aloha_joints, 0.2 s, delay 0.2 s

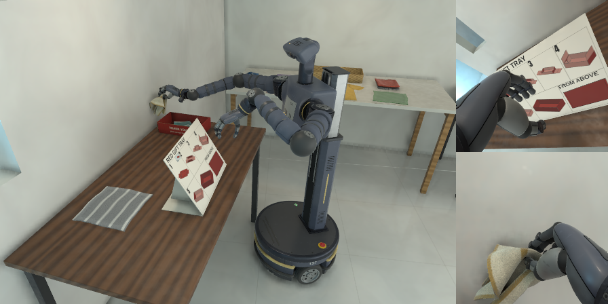R joints 79 60 -92 64 -18 -38 111, 744 -605 989, 68 -43 -59, 50 -31 81, 3, tips 15 42 122, 21 60 125, 5 61 125, -13 56 122, -28 59 109. L joints 97 55 -73 128 70 -84 60, 480 156 1055, 10 -2 -99, -97 23 -10, 52, tips 15 -13 124, 21 -80 125, 4 -80 126, -13 -81 122, -27 -83 110. Torso joints 621. Base. Camera 753 1405 1703, -19 -85 -50, -97 22 -1
[1.698, 0.959, -1.282, 2.241, 1.220, -1.460, 1.050, 0.54, 0.015, -0.013, 0.124, 0.021, -0.080, 0.125, 0.004, -0.080, 0.126, -0.013, -0.081, 0.122, -0.027, -0.083, 0.110, 1.383, 1.053, -1.604, 1.119, -0.311, -0.665, 1.944, 0.04, 0.015, 0.042, 0.122, 0.021, 0.060, 0.125, 0.005, 0.061, 0.125, -0.013, 0.056, 0.122, -0.028, 0.059, 0.109, 0.621, 0.000, 0.000, 0.000]

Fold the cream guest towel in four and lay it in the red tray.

[1.698, 0.960, -1.282, 2.241, 1.220, -1.459, 1.051, 0.54, 0.015, -0.013, 0.124, 0.021, -0.080, 0.125, 0.004, -0.080, 0.126, -0.013, -0.081, 0.122, -0.027, -0.083, 0.110, 1.311, 0.995, -1.579, 1.010, -0.432, -0.641, 2.067, 0.00, 0.016, 0.048, 0.120, 0.020, 0.054, 0.123, 0.005, 0.058, 0.124, -0.013, 0.056, 0.122, -0.028, 0.059, 0.109, 0.621, 0.000, 0.000, 0.000]
